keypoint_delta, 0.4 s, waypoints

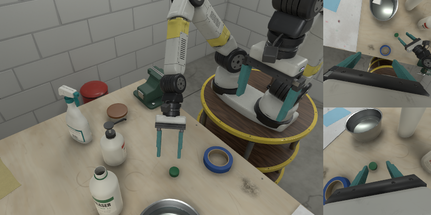R 33 720 541, -5 75 -66, -99 2 11, 64. L 254 395 460, 0 100 0, -62 0 79, 110. Camera 791, 1 67 74, 100 -1 0

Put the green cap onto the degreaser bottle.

R518506482507491494506488482 L500500500
